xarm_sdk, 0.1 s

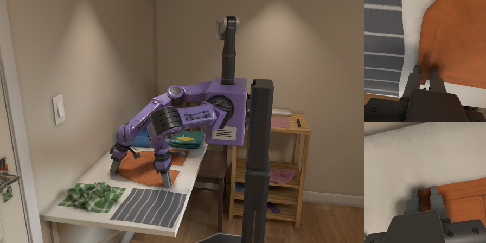R 578 142 799, 38 -1 -92, 0 -100 1, 22. L 285 226 796, -16 -1 -99, -1 -100 1, 21. Base. Camera -61 1535 1526, 20 -93 -31, -98 -21 0
right.set_servo_cartesian([578.2, 141.8, 798.9, 179.5, -22.4, -0.1])
right.set_gripper_position(195)
left.set_servo_cartesian([285.1, 226.1, 796.0, 179.6, 9.3, -0.4])
left.set_gripper_position(187)
base.move(0.0, 0.0, 0.0)

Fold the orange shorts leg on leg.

right.set_servo_cartesian([578.3, 142.0, 794.9, 179.9, -22.1, -0.1])
right.set_gripper_position(171)
left.set_servo_cartesian([285.3, 226.5, 792.8, 180.1, 10.0, -0.3])
left.set_gripper_position(164)
